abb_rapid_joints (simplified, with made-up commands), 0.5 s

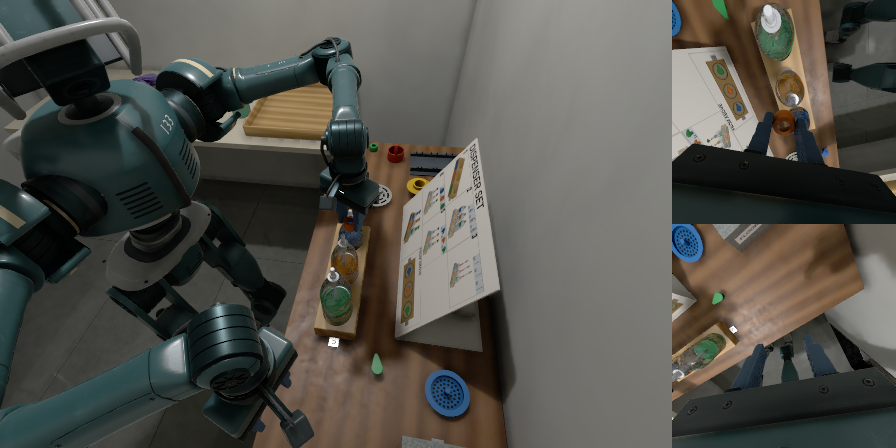R joints 92 45 -78 91 -88 103 50, 500 -238 1105, 0 1 -100, -8 -100 -1, 52. L joints 101 36 -94 100 -81 91 140, 458 135 1076, 0 0 -100, -97 24 0, 30. Torso joints 457. Base. Camera 661 -300 1624, -31 57 -76, 90 43 -5
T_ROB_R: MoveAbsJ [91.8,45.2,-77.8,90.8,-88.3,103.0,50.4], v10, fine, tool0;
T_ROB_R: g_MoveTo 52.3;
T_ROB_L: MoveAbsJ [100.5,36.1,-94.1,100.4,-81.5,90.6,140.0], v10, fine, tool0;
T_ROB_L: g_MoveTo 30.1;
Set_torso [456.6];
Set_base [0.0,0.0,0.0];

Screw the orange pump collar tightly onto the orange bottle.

T_ROB_R: MoveAbsJ [91.7,45.3,-77.9,90.9,-88.3,102.9,50.4], v10, fine, tool0;
T_ROB_L: MoveAbsJ [100.1,35.8,-94.6,103.6,-81.8,89.3,150.5], v40, fine, tool0;
T_ROB_L: g_MoveTo 24.4;
Set_base [0.1,0.3,0.0];
